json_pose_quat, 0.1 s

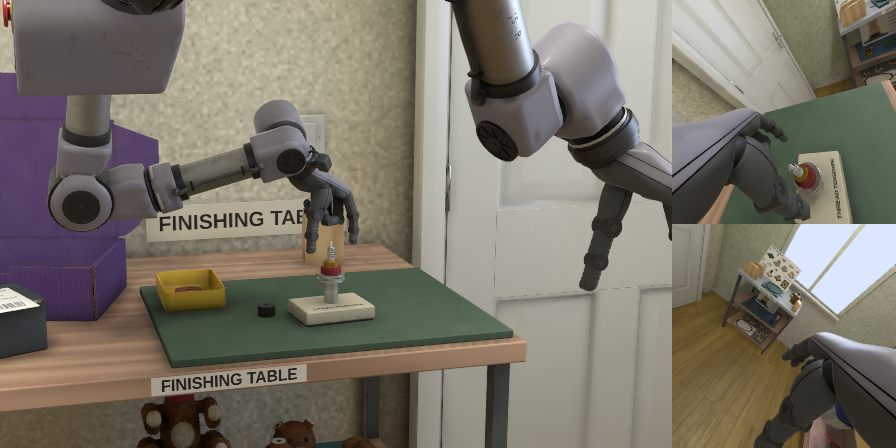R 487 -386 271, 0 0 -100, 100 0 0, 96, tips 15 -12 123, 26 105 124, 5 106 125, -16 106 122, -40 102 103. L 395 394 144, 2 1 -100, -82 -57 -2, 56, tips 15 3 124, 25 -94 126, 5 -43 74, -11 -40 66, -27 -37 60. Base. Camera -78 -1260 524, 27 94 -20, 96 -28 0
{"right": {"position": [0.487, -0.386, 0.271], "rotation": [0.000, -0.707, -0.707, 0.000], "gripper": 0.096, "thumb": [0.015, -0.012, 0.123], "index": [0.026, 0.105, 0.124], "middle": [0.005, 0.106, 0.125], "ring": [-0.016, 0.106, 0.122], "little": [-0.040, 0.102, 0.103]}, "left": {"position": [0.395, 0.394, 0.144], "rotation": [0.008, -0.887, 0.462, -0.005], "gripper": 0.056, "thumb": [0.015, 0.003, 0.124], "index": [0.025, -0.094, 0.126], "middle": [0.005, -0.043, 0.074], "ring": [-0.011, -0.040, 0.066], "little": [-0.027, -0.037, 0.060]}, "base": [0.000, 0.000, 0.000]}

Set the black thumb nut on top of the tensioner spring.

{"left": {"position": [0.383, 0.398, 0.152], "rotation": [0.007, -0.901, 0.434, 0.000], "gripper": 0.044, "thumb": [0.015, -0.008, 0.124], "index": [0.024, -0.086, 0.125], "ring": [-0.012, -0.040, 0.066]}}
